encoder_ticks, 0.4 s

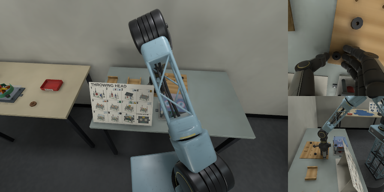R joints -19 52 -25 101 36 36 70, 734 9 851, -1 0 -100, -12 -99 0, 37, tips 0 -32 176, 30 29 177, 0 29 178, -30 29 178. Torso joints 569. Base. Camera 15 194 1714, 61 -8 -79, -12 -99 0
1827,2644,1759,3192,2453,2455,2842,37,0,-32,176,30,29,177,0,29,178,-30,29,178,569,0,0,2048

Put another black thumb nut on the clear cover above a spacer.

1829,2644,1760,3191,2454,2456,2841,28,0,-25,176,30,23,178,0,23,178,-30,23,178,569,0,0,2048
